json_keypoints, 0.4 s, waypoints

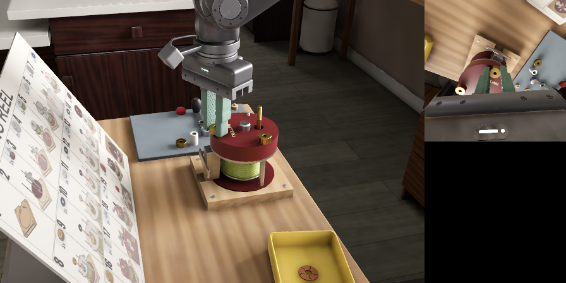R 615 144 121, 0 0 -100, 84 -54 0, 18. Camera 480 811 515, 17 -83 -53, -98 -21 1
{"arm": {"points": [614.6, 143.5, 241.4, 598.4, 154.0, 121.5, 630.7, 133.4, 121.4]}}

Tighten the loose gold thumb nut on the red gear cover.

{"arm": {"points": [614.1, 143.9, 241.6, 611.9, 153.7, 121.6, 616.2, 134.2, 121.6]}}
